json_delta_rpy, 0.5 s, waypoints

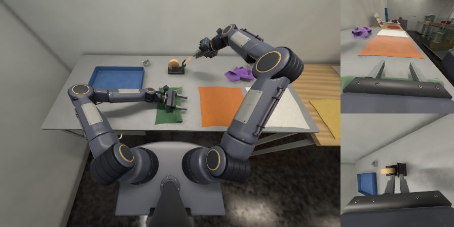R 696 -167 1009, 38 56 -74, 0 -80 -60, 13. L 412 -95 892, -9 -97 -24, -100 9 0, 70. Base. Head 0 63. Camera 37 0 1489, 45 0 -89, 0 -100 0

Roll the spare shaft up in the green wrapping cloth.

{"right": {"position": {"x": 0.5, "y": -0.2, "z": -0.4}, "rotation": {"roll": -0.7, "pitch": 0.1, "yaw": 0.0}}, "left": {"position": {"x": 2.5, "y": 16.9, "z": 0.0}, "rotation": {"roll": 0.0, "pitch": 0.0, "yaw": 0.1}}, "base": {"forward": 0.5, "left": -0.3, "turn_left": 0.0}}
